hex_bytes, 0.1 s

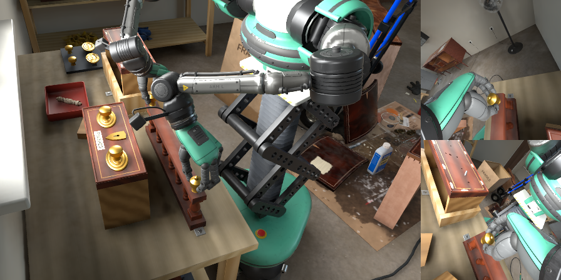R -130 631 914, -1 100 0, 52 1 86, 21, tips 15 28 124, 24 65 125, 6 63 125, -10 40 61, -21 40 56. L 5 632 591, -1 100 0, -76 -1 65, 22, tips 15 -27 124, 24 -64 125, 6 -64 125, -10 -40 64, -21 -39 57. Camera 773, 4 65 76, 100 -6 0

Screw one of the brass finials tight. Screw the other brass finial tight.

7FF800800800800800EDC8008008008008008008008008008018077F17F87F97F18007FF800800800800EDA8008008008008008008048137FF8008017F28038007F1
